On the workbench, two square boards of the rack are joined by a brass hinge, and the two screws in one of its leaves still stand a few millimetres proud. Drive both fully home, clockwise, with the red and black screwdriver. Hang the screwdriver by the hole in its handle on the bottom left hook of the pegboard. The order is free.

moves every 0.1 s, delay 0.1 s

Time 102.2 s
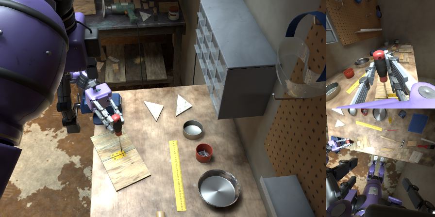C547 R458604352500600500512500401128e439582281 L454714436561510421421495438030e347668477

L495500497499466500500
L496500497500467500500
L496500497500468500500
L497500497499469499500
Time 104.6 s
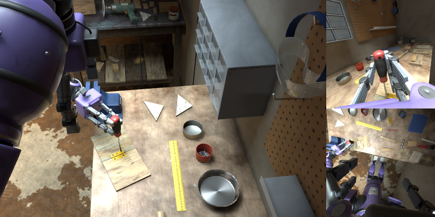C547 R458604352500600500512500401128e440582280 L453716436572509431431495428030e331673473

L504506505503534501500
L504506504503534500500
L505506503503534501500
L506506502503534500500
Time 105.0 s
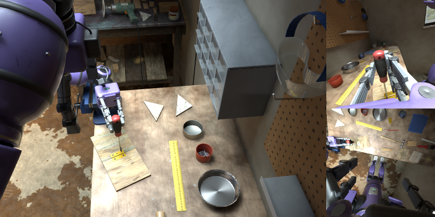C547 R458604352500600500512500401128e440583280 L455716437527509404404495472030e360676474

L504506501503529499500
L502506501503516499500
hold
hold
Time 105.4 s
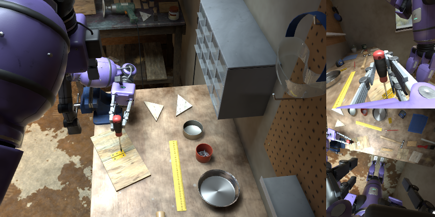C547 R459604352500600500512500401128e440582281 L457716437494510401400494506030e389681465

hold
L500501502500496499500
L499497502498491500500
L496496502498481499500
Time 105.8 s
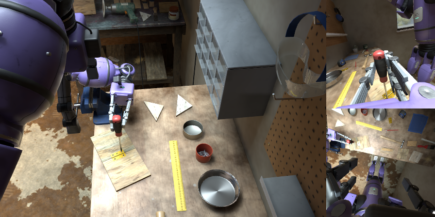C547 R459604352500600500512500401128e440582281 L457716437498509400400495501030e387681466

L494495502499472499500e431483524
L492496501499467499500e425474522
L494498499499465500500e427473515
L495502498499465501500
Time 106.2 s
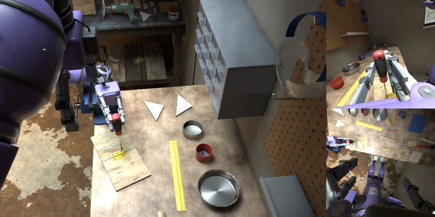C547 R458604353500600500512500401128e439582280 L455714437539508408408496460030e361674474

L497500498499465500500
L495500498499464500500
L494500497499465500500
L495499497499467500500
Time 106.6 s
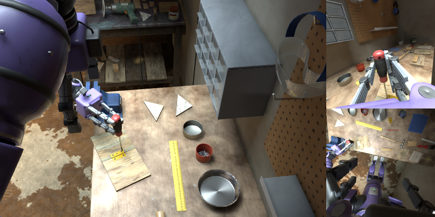C547 R459604353500600500512500401128e439582281 L453715435581508442442495419030e332670474

L497499497500468500500
L498500496500468500500
L499500496500469499500
L499500496500470499500e487574413
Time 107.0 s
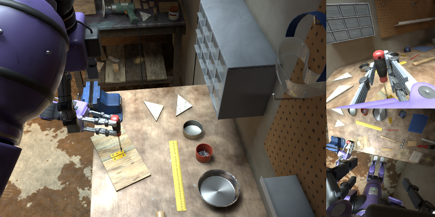C547 R458604353500600500512500401128e439582281 L452715433599509486487496401030e309694454

L500500496499470500500e502563413
L502501497499469500500e516554411
L503502497499475499500e521538426
L502502497500488499500
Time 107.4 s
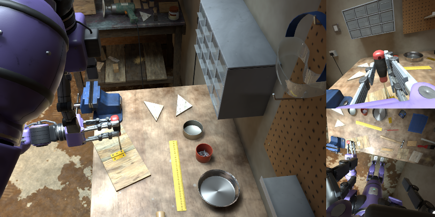C547 R458604352500600500512500401128e439582281 L452715432595508531532495405030e310722416

L500506499500497501500
L498506500499500502500
L497506501499506502500
L497506502500518501500
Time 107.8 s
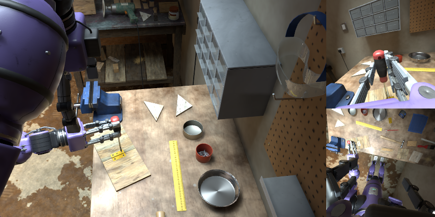C547 R458604353500600500512500401128e439582280 L452716431593509536537495407030e313727406

L496506505500527502500
L497507507500532503500e490436595
L499506508500534504500
L501506508501533503500
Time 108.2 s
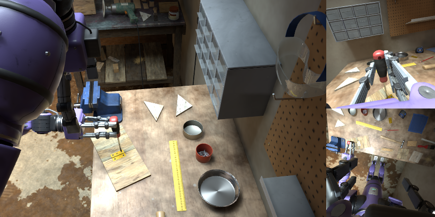C547 R458604353500600500512500401128e439582280 L451716433600507495495495400030e306709436

L503505507502531504500
L503506505502532504500
L503507505502533503500e554451542
L503507505502534502500
